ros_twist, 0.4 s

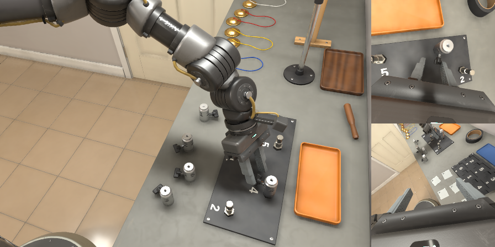R 517 8 259, 1 77 -64, 97 -17 -19, 110. L 643 521 41, 42 -24 -88, -23 -96 15, 38. Camera 718 159 658, -37 52 -77, 87 49 -9

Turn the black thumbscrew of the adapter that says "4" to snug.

right_twist: {linear: {x: 0.000, y: 0.000, z: 0.000}, angular: {x: 0.00, y: 0.00, z: 0.00}}
right_gripper: {position: 0.110}
left_twist: {linear: {x: -0.013, y: -0.023, z: -0.009}, angular: {x: 0.20, y: -0.07, z: 0.00}}
left_gripper: {position: 0.008}
